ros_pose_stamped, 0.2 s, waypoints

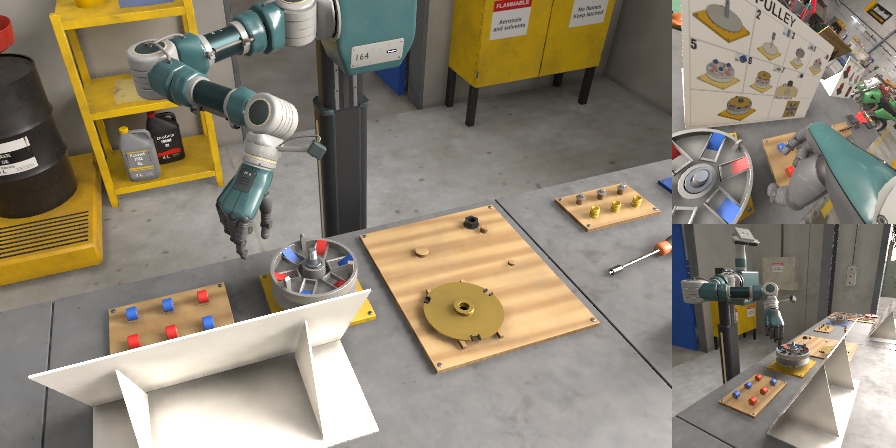R 527 -408 1005, -1 0 -100, 63 -78 0, 29, tips 15 16 124, 15 78 126, 6 43 74, -10 40 66, -22 40 59. Base. Camera 1333 -543 1670, -74 27 -62, 36 93 -3
pose: {position: {x: 0.5268, y: -0.4083, z: 1.0052}, orientation: {x: 0.942, y: 0.335, z: -0.005, w: 0.000}}
gripper: {position: 0.0293}
thumb: {thumb_x: 0.0150, thumb_y: 0.0165, thumb_z: 0.1243}
index: {index_x: 0.0150, index_y: 0.0780, index_z: 0.1256}
middle: {middle_x: 0.0059, middle_y: 0.0434, middle_z: 0.0740}
ring: {ring_x: -0.0097, ring_y: 0.0401, ring_z: 0.0657}
little: {little_x: -0.0217, little_y: 0.0396, little_z: 0.0592}
base: {forward: 0.0000, left: 0.0000, turn_left: 0.000}

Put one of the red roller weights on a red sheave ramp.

pose: {position: {x: 0.5130, y: -0.4487, z: 0.9983}, orientation: {x: 0.981, y: 0.192, z: -0.004, w: 0.003}}
gripper: {position: 0.0193}
thumb: {thumb_x: 0.0150, thumb_y: 0.0229, thumb_z: 0.1243}
index: {index_x: 0.0150, index_y: 0.0720, index_z: 0.1257}
middle: {middle_x: 0.0059, middle_y: 0.0434, middle_z: 0.0739}
little: {little_x: -0.0215, little_y: 0.0396, little_z: 0.0593}
